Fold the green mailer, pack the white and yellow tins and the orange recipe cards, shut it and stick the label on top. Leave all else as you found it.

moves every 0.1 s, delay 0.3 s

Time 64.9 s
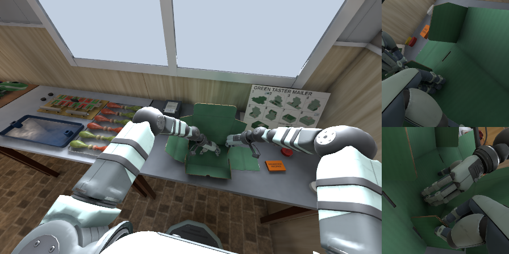C549 R555661353505597525402499521000t513539602i513548605m506538553r492534548e585565290 L527674347501600502400501505081t512510603i518411604m503410606r489410602e470574317

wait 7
R501500498 L492488497499499505500t500493501i500507501m500504500r500503500
R501499500 L488468496499497505500t500490501i500510501m500507500r500506500e492462497
L493458494502492500500t500487501i500512501m501508499r500509500
L496465488504488496500t500488500i500511500m500509499r500510500
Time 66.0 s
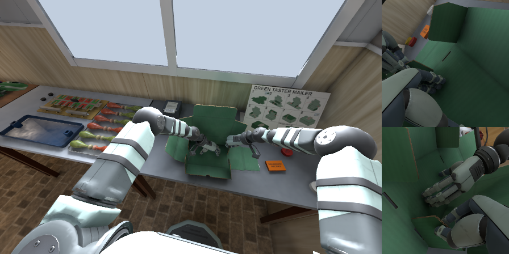C550 R555661352505597525402499521000t513539602i513548605m506538552r492536547e585565290 L527674347500600501400500505081t512510603i518411604m503410606r489410602e470574317

L500476487504486494500t500494500i500506500m500510500r500511500
R500501497t506529481i509465476r500501500 L502486487504485493500t500495500i500505500m500510500r500511500
L503491487505484492500t500496500i500504500m500505500r500504500
L503493487505484492500t500498500i500501500m500499500r500504500
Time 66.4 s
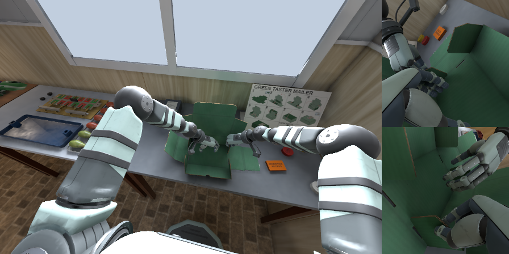C550 R555659352504597524402499520000t513539602i513548605m506538552r492536547e585563289 L523657343502600505400503491060t513496605i518426605m503421605r490421602e465556314

L504493487505485492500t501484499i500508500m500503500
L504493487505485493500t500499500i500501500m500502500r500501500
L504493487505484493500t500493500i500505500m500504500r500501500
L504493486505484492500t500507500i500497500m500501500
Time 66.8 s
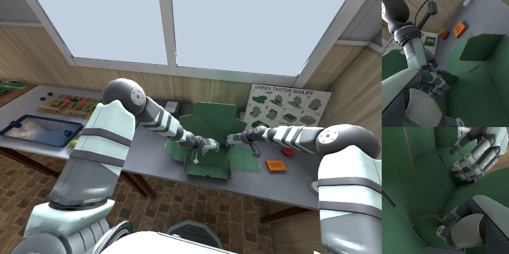C550 R555659352504597524402499520000t513539602i513547605m506538552r492536547e585563289 L525654338512598514406516468051t513492604i518429605m503427605r490428602e461551313

L504493486505484492500t500505500i500498500
L504494487505484492500
L504494487505484493500e504513504
L504494486505484493500e498524508
